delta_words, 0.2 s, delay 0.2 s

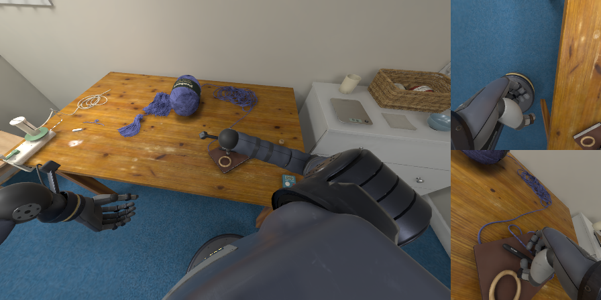R 22 583 441, 1 100 -1, 23 0 97, 12, tips 17 28 107, 17 66 108, 7 43 72, -10 41 64, -22 40 58. L -296 476 151, 70 58 42, 50 -82 29, 34, tips 15 -22 125, 21 -71 126, 4 -72 126, -12 -72 122, -27 -74 109. Head -35 53. Camera 619, 0 80 60, 100 0 0

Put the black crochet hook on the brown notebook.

R right 32 up 77 near 2 close 1t500499500i500500500m500500502r500499502l500499501 L right 0 open 1t500500500m500499500r500500500l500500500 E500500
